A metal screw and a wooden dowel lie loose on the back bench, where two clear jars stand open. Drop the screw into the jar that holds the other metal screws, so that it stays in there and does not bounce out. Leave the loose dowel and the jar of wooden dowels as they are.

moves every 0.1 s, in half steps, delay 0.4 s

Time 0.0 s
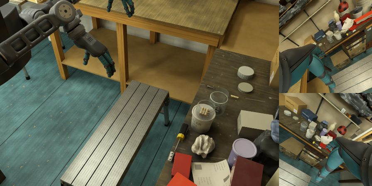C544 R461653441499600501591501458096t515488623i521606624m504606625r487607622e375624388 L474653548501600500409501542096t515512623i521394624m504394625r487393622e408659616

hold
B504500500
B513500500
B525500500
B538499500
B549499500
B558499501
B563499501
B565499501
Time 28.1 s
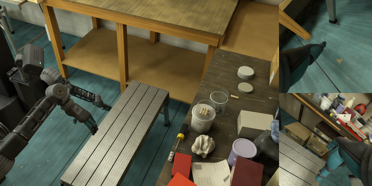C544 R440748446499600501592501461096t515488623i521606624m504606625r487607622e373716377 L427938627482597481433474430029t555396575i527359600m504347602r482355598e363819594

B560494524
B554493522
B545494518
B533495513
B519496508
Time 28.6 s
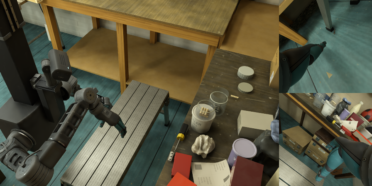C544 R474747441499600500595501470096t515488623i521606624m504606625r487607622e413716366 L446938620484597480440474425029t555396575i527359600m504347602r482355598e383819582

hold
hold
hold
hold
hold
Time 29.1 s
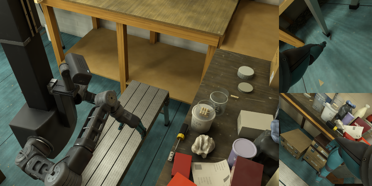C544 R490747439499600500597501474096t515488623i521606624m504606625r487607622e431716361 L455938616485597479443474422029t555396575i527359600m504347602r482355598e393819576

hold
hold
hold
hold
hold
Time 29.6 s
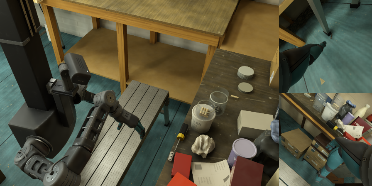C544 R489747439499600500597501474096t515488623i521606624m504606625r487607622e431716361 L454938617485597479443474422029t555396575i527359600m504347602r482355598e393819576

hold
B505499500
B516498500
B524496500
B521496500
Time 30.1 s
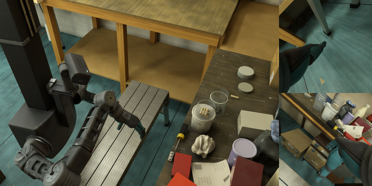C544 R489747439499600500597501474096t515488623i521606624m504606625r487607622e431716361 L453938617485597479443474422029t555396575i527359600m504347602r482355598e393819576

hold
hold
hold
hold
hold
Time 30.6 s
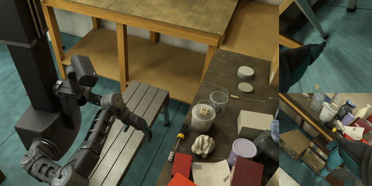C544 R498747435500600500597500474096t515488623i521606624m504606625r487607622e438716358 L465938612486597479443474422029t555396575i527359600m504347602r482355598e400819573

hold
hold
hold
hold
hold
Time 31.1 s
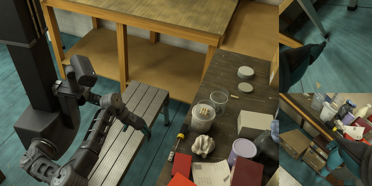C544 R496747436499600500597501474096t515488623i521606624m504606625r487607622e438716358 L461938613485597479443474422029t555396575i527359600m504347602r482355598e400819573

L516508490500498500500
L524516482499496502500
L529520480497494503500
L529522480497492503500
L531526482499492504500
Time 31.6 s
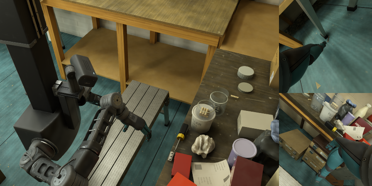C544 R496748436499600501597501474096t515488623i521606624m504606625r487607622e438716358 L460938614485597479443474422029t555396575i527359600m504347602r482355598e400819573

L529530482499492502500
L521530486498494501500
L511530491498494501500
L504528499
L500524500
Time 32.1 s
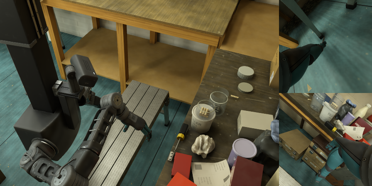C544 R496747436499600500597501474096t515488623i521606624m504606625r487607622e438716358 L468944609484596476449471419029t555396575i527359600m504347602r482355598e409824568

L500518500
L500512500
L500506500
hold
hold
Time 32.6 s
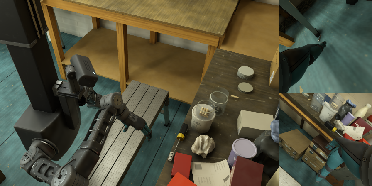C544 R496747436499600500597501474096t515488623i521606624m504606625r487607622e438716358 L470952607484595474452470418029t555396575i527358600m504347602r482355598e423827563

L513486506502502501500
L528472513502504499500
L539478522503506497500
L540494527503506497500
L535500521502504499500
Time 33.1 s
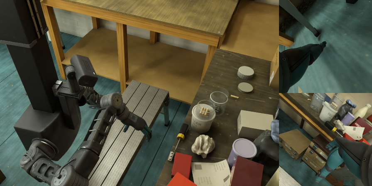C544 R496747436499600500597501474096t515488623i521606624m504606625r487607622e438716358 L471952607484596476451471418029t555396575i527358600m504347602r482355598e424827563

L524500511502502499500
L509500505
hold
hold
hold
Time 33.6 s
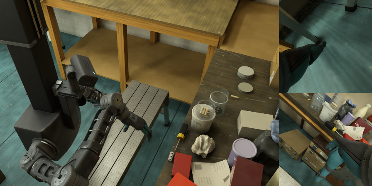C544 R496747436499600500597501474096t515488623i521606624m504606625r487607622e438716358 L480949613485597479447474419029t555396575i527358599m504347602r482355598e435825563

hold
hold
L504504495500502500500
L504504493
L504504493e525496493
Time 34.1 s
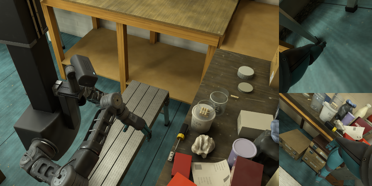C544 R496747436499600500597501474096t515488623i521606624m504606625r487607622e438716358 L480949613485597479447475419029t555396575i527358599m504347602r482355598e437825563

L497504495499500502500e514498496
L494502498e505500497
L498504493e498502499
hold
hold
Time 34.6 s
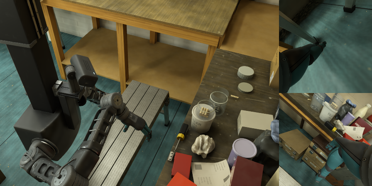C544 R496748436499600501597501474096t515488623i521606624m504606625r487607622e438716358 L480950612485597479447474419029t555396575i527358599m504347602r482355598e441824562

hold
L501502496
L499502496
L500502494498498501500
hold
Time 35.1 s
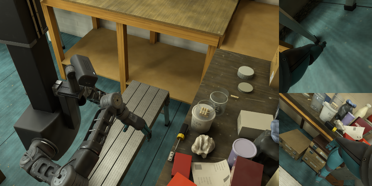C544 R496748436499600501597501474096t515488623i521606624m504606625r487607622e438716358 L479950612485597479447474419029t555396575i527358599m504346602r482355598e441824561

L503500497m500502502
L505500497500500500500
hold
Lm500502503
hold
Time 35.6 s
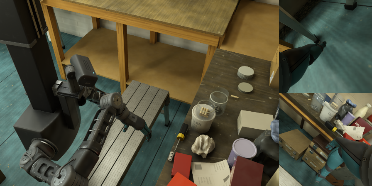C544 R496748436499600501597501474096t515488623i521606624m504606625r487607622e438716358 L478951611484596478448473419030t555396575i527358599m505345600r482355598e441824561

hold
hold
hold
L506500494i500498497
L504502493m499502502
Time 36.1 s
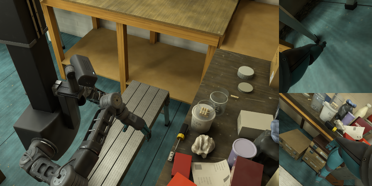C544 R495748436499600501597501474096t515488623i521606624m504606625r487607622e438716358 L478951612485597479448474419030t555396575i527358599m505346601r482355598e441824561

L500502494e477504508
L495502490498498501500e458508514
L486502490i500498497m500503503e451506516
L480500492498498501500m501503503e454504515
L477500493495498503500m501504504e458502514
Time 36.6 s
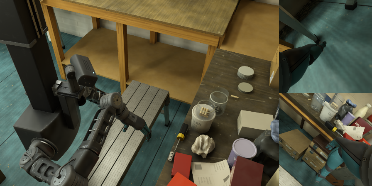C544 R496748436499600501597501474096t515488623i521606624m504606625r487607622e438716358 L478951611485597479447474419029t555396575i526358600m504346601r482355598e440824562

L480500490495496503500e462502514
L486498491m501500501e467500511
L489496495m500498498
L492498498500498500500m500498498
hold
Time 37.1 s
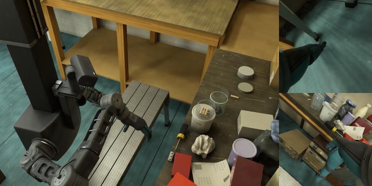C544 R496748436499600501597501474096t515488623i521606624m504606625r487607622e438716358 L475951610484596477449472418027t555396575i526359600m504349604r482355598e431825564

hold
hold
hold
L505494506
L511490512501502498500
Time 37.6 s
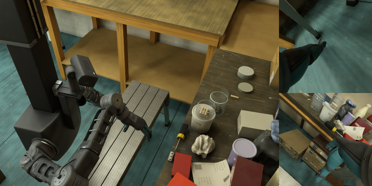C544 R496747436499600500597501474096t515488623i521606624m504606625r487607622e438716358 L473951609484596476451472418028t555396575i526359600m504347602r482355598e425825566

L519490520502502499500
L524496524502502499500
L525500520502502499500
L521502513502502499500e579494474
Le559494478
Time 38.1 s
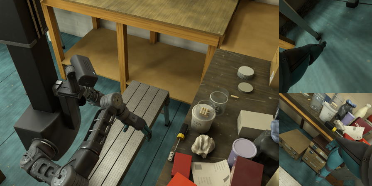C544 R496747436499600500597501474096t515488623i521606624m504606625r487607622e438716358 L475949611485596477450473418028t555396575i526359600m504347602r482355598e426825567

hold
hold
hold
hold
hold
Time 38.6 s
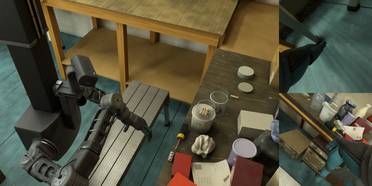C544 R496747436499600500597501474096t515488623i521606624m504606625r487607622e438716358 L479949614485597479449474418028t555396575i526359600m504347602r482355598e440824563

hold
hold
L499502496
L501504490500502500500
L502506486
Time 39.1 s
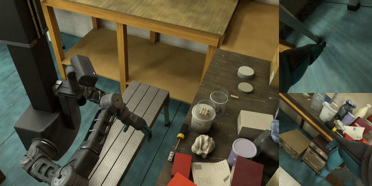C544 R496747436499600500597501474096t515488623i521606624m504606625r487607622e438716358 L479949614485597479449474418028t555396575i526359600m504347602r482355598e441824563

L502506486498502501500
L502504488498502501500
L504504489e492504500
L505504485500504500500e474508503
L502502480498504501500m500502502e462508507
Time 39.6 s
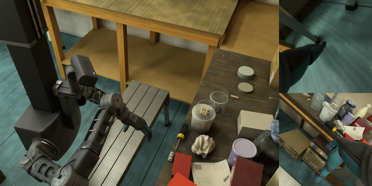C544 R496747436499600500597501474096t515488623i521606624m504606625r487607622e438716358 L479950612485596479448474419029t555396575i526359600m504346601r482355598e441824562

L498500479498504501500e459506510
L497498482e457506512
L491490483498500501500
L480482483498498501500m500499499
L464482489498494501500
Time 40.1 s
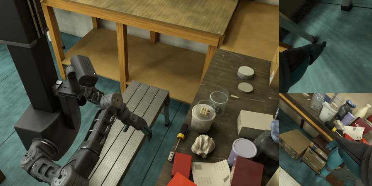C544 R496747436499600500597501474096t515488623i521606624m504606625r487607622e438716358 L480951607484596478446473421028t555396575i526359600m504347602r482355598e434826562

L457488497498492501500
L465494504498492501500
L479498506500494500500
L493500504500496500500
hold
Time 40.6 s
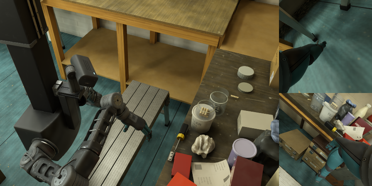C544 R496747436499600501597501474096t515488623i521606624m504606625r487607622e438716358 L473948604483596476448471419029t555396575i526359600m504347602r482355598e417825567

L500500500
hold
hold
L512502514502500499500
L525506529503502497500
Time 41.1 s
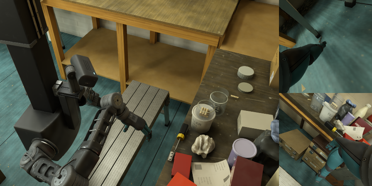C544 R496747436499600500597501474096t515488623i521606624m504606625r487607622e438716358 L470947605484596475451470418029t555396575i526359600m504347602r482355598e415825568

L536506534503502497500
L535506536503502497500
L528508523502502499500
L520508510502504501500e592492472
L511506497e563492478
L502504492e526496489
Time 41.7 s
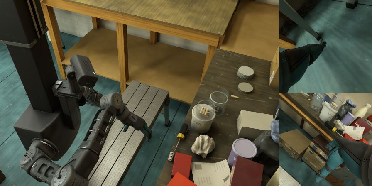C544 R496747436499600500597501474096t515488623i521606624m504606625r487607622e438716358 L475948611485596477450473418029t555396575i526359600m504347602r482355598e428825566

L498504493
L498504493500502500500
L502506488
L504506487499502502500
L505504485499504502500e487504500
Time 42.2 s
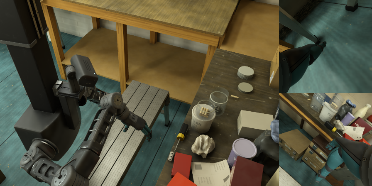C544 R496747436499600500597501474096t515488623i521606624m504606625r487607622e438715358 L479950612485596478448474419029t555396575i526359600m504347602r482355598e441824562

L508504480m500501501e468508509
L506502479498502501500e460506513
L498500480498502501500m501502503e462504514
L495500484498504501500m501502503e467502513
L496498484e472502510
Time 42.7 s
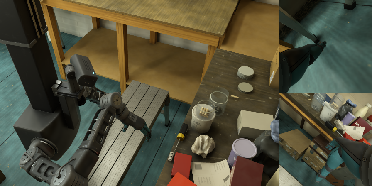C544 R496748436499600501597501474096t515488623i521606624m504606625r487607622e438716358 L479951610484596479446473420030t555396575i526359600m503345600r482355598e438825562

L501496482498502501500
L502492480498502499500
L491486481m499500499
L476480482498498501500
L463484491498494501500
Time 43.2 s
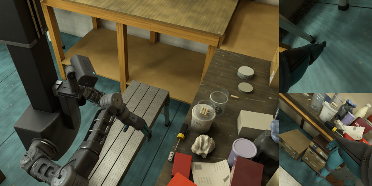C544 R496748436499600501597501474096t515488623i521606624m504606625r487607622e438716358 L480951605482596478445472422029t555396575i526359600m505347603r482355598e430826564

L459490498498492501500
L468496501498492501500
L480498502
L493500502500496500500
L498500501500498500500
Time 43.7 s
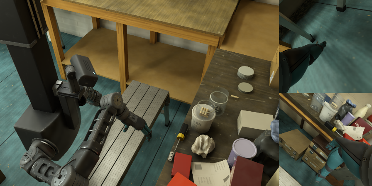C544 R496747436499600501597501474096t515488623i521606624m504606625r487607622e438716358 L475947601482596477446471421028t555396575i526359600m504347602r482355598e416824569

hold
hold
hold
L513504519502500499500
L525508535
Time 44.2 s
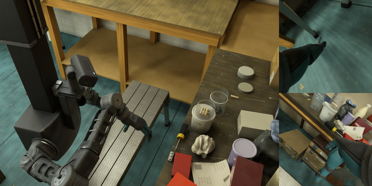C544 R496747436499600500597501474096t515488623i521606624m504606625r487607622e438716358 L471947601483595475449470419029t555396575i526358600m504347602r482355598e413824569

L535508542503502497500
L538508539505502497500
L534508527505502497500
L525510514502504499500
L512510502
L504506495e546496479
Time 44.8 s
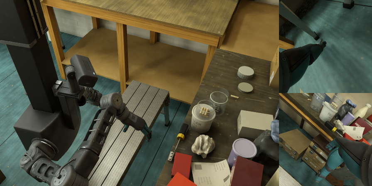C544 R496747436499600500597501474096t515488623i521606624m504606625r487607622e438716358 L476948608484596477448472419029t555396575i526358600m504347602r482355598e426824567

L496506493499502502500e521500487
L494506492
L495508488
L502506486499502502500i501498497m500501501
L503504484498502501500e479504506
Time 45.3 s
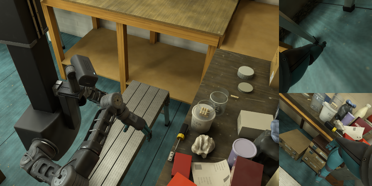C544 R496747436499600500597501474096t515488623i521606624m504606625r487607622e438715358 L481950610485596478447474420029t555396575i526358599m504347602r482355598e440824562

L503504478m500500501e457504518
L496502478498502501500e451502523
L491500483
L491498487
L496496486500502500500
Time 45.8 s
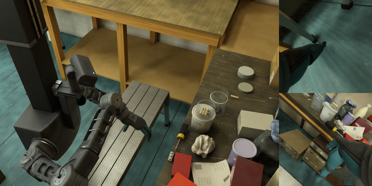C544 R496747436499600500597501474096t515488623i521606624m504606625r487607622e438716358 L480952607483596478446472421028t555396575i527359600m504348602r482355598e437825562

L501498484498502501500
L498498485
L490488493
L480476498500498500500
L467474492500494500500
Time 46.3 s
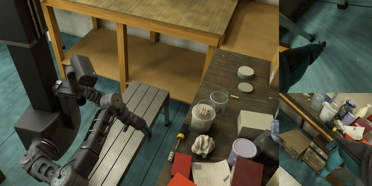C544 R496747436499600501597501474096t515488623i521606624m504606625r487607622e438716358 L478952603482596477444471422029t555396575i527359600m504347602r482355598e429825566

L460478479498494501500
L462484467495496503500
L471490466495498503500
L482496476
L493500488
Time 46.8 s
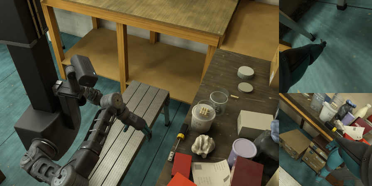C544 R496747436499600501597501474096t515488623i521606624m504606625r487607622e438716358 L475948601482595476446470421029t555396575i527359600m504347602r482355598e418823571

hold
hold
L500500500
hold
hold
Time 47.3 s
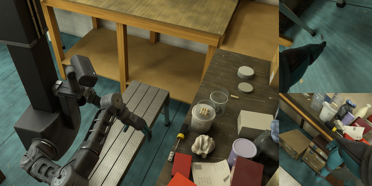C544 R496747436499600500597501474096t515488623i521606624m504606625r487607622e438716358 L468945594481595474448468421029t555396575i527359600m504347602r482355598e409821573

L506502506500506500500
L517504514501514498500
L531504522503520497500
L537506528503524497500
L541508531503524497500
L539508531503522497500
L529510521502516499500
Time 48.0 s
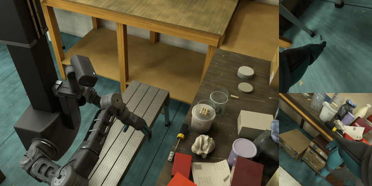C544 R496747436499600500597501474096t515488623i521606624m504606625r487607622e438716358 L470946596480595475443468425029t555396575i527359600m504347602r482355598e413821573

L521512513502508499500
L511508505
hold
hold
hold
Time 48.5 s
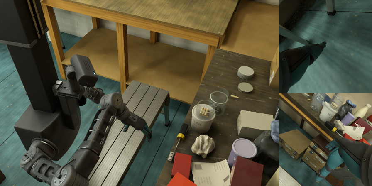C544 R496747436499600500597501474096t515488623i521606624m504606625r487607622e438716358 L479948603478596482429471436029t555396575i527359600m504347602r482355598e427822571

hold
hold
hold
hold
L499504498
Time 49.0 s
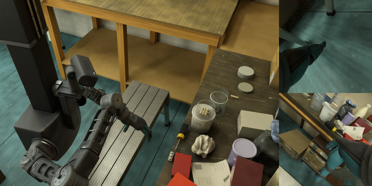C544 R496747436499600500597501474096t515488623i521606624m504606625r487607622e438716358 L480949603478596482429472436029t555396575i527359600m504347602r482355598e428822570

L499508496
L497510495
L495508494
Lm501499499
hold
L498502499m501500499
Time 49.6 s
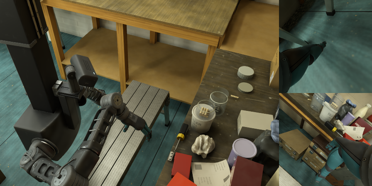C544 R496747436499600500597501474096t515488623i521606624m504606625r487607622e438716358 L480950603478596482429472436029t555396575i527359600m504347602r482355598e428823569

hold
Lm500501501
Lm500502502
Lm499502503
Lm499503503
